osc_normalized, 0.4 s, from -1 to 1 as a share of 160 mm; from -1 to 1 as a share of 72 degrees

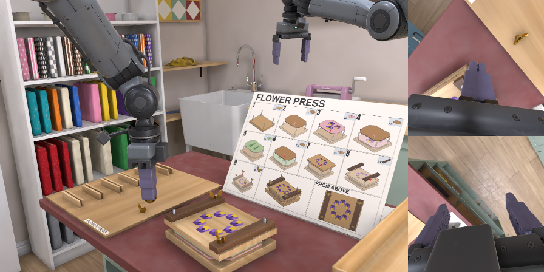R 662 -126 1200, 16 -3 -99, -2 -100 3, 94. L 261 423 957, 0 1 -100, 91 -42 0, 2. Base. Camera -509 491 1286, 94 -24 -26, -26 -96 -4

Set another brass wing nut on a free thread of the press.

[0.000, 0.000, 0.000, 0.000, 0.000, 0.000, -1.00, -0.179, -0.198, 0.147, -0.001, 0.001, 0.216, 1.00, 0.000, 0.000, 0.000]
